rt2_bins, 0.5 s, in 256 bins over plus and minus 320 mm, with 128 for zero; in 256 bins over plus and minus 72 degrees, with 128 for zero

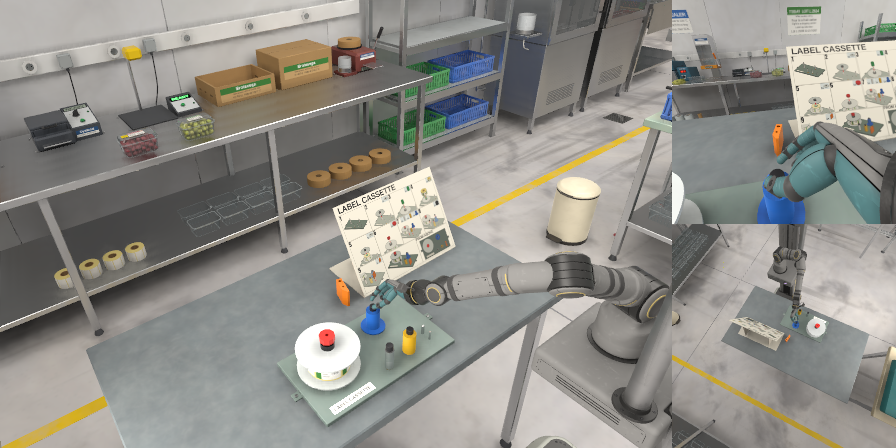R 543 405 110, 37 66 -66, 88 -48 2, 11, tips 13 23 104, 13 56 106, 5 36 62. Base. Camera -258 1069 1062, 69 -47 -55, -59 -81 -4

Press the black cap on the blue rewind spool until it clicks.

0 128 128 130 129 129 129 255 128 130 128 128 124 128 128 128 128 128 128 128
